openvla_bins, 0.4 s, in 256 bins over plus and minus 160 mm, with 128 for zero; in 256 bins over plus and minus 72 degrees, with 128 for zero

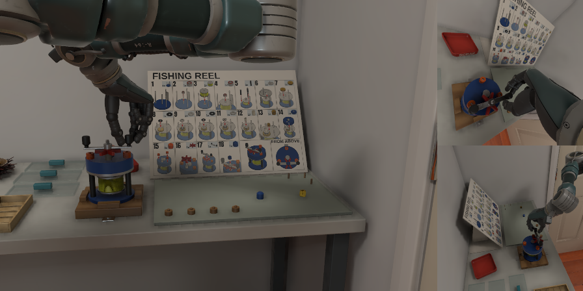R -186 -17 852, -1 97 26, 58 -21 79, 20, tips 15 29 124, 23 65 125, 6 64 125, -10 40 66, -21 39 59. Base. Camera 361, 1 -97 -26

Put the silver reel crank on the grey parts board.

128 128 128 128 128 128 31 128 131 128 128 124 128 128 125 128 128 128 128 128 128 128 128 128 128
